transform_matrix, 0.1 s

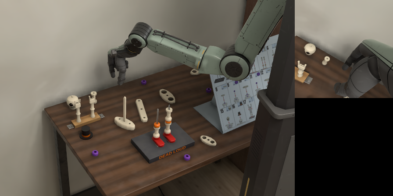R 462 416 162, -6 7 -100, 97 22 -4, 23, tips 20 26 149, 20 86 150, 8 52 90, -13 48 79. Base. Camera -1049 776 1216, 76 -25 -60, -28 -96 3
matrix: -0.219 0.974 -0.062 0.462 0.972 0.223 0.074 0.416 0.085 -0.044 -0.995 0.162; gripper: 0.023; thumb: 0.020 0.026 0.149; index: 0.020 0.086 0.150; middle: 0.008 0.052 0.090; ring: -0.013 0.048 0.079
base: 0.000 0.000 0.000

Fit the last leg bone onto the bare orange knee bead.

matrix: -0.322 0.946 -0.032 0.497 0.945 0.323 0.044 0.440 0.052 -0.016 -0.999 0.137; thumb: 0.020 0.027 0.149; index: 0.020 0.084 0.150
